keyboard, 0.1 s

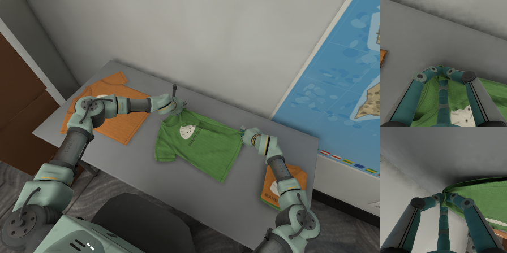R 296 836 498, -9 73 68, -98 5 -19, 1, tips 0 -8 147, 7 5 148, -8 5 147. L -30 836 653, 27 79 56, 87 -44 21, 2, tips 0 7 147, 7 -5 148, -10 -6 146. Base. Camera 888, 2 85 53, 100 -3 0

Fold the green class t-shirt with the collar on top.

R> w1 z24 thumb 0 -4 3 index 4 2 4 middle -4 2 5 L> d1 r1 w1 z20 thumb 0 3 2 index 4 -2 5 middle -3 -3 4
